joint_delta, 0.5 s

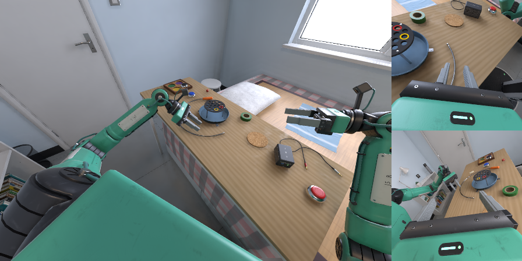R joints 41 19 -11 105 -81 84 -16, 577 -85 222, 1 98 -20, 94 -8 -34, 110. L joints 26 53 -17 115 -83 75 -39, 534 238 72, 20 -76 -62, -97 -26 1, 35. Torso joints 505. Camera 126 38 498, 62 32 -71, 46 -89 0

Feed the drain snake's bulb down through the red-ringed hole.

L492492491498485490492500
